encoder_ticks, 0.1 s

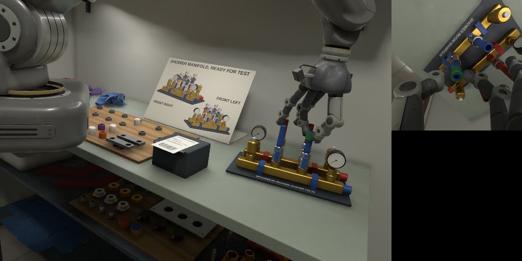R joints 19 41 21 80 -32 73 -105, 695 -54 159, 0 4 -100, 4 100 4, 18, tips 0 -22 175, 30 94 177, 0 20 177, -30 96 176. Torso joints 755. Camera 172 -561 330, 36 88 -30, 93 -34 12
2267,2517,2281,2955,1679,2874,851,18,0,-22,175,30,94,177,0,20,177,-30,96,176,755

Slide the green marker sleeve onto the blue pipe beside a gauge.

2267,2531,2279,2966,1683,2842,865,3,0,-14,173,30,94,177,0,9,173,-30,96,176,755
